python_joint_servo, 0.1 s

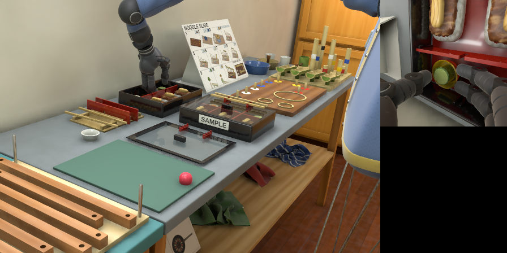R joints 104 26 -137 74 -83 5 54, 870 -484 48, -12 -53 -84, 17 82 -55, 38, tips 0 -31 177, 15 30 179, -15 29 178. Torso joints 658. Camera 197 1079 520, 30 -89 -35, -93 -35 8
arm.servo_j([1.822, 0.458, -2.384, 1.284, -1.448, 0.084, 0.944])
arm.gripper.move(0.038)
arm.move_thumb(0.000, -0.031, 0.177)
arm.move_index(0.015, 0.030, 0.179)
arm.move_middle(-0.015, 0.029, 0.178)
torso.move(0.658)

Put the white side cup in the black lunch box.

arm.servo_j([1.820, 0.458, -2.389, 1.278, -1.451, 0.081, 0.939])
arm.gripper.move(0.037)
arm.move_thumb(0.000, -0.030, 0.177)
arm.move_index(0.015, 0.029, 0.179)
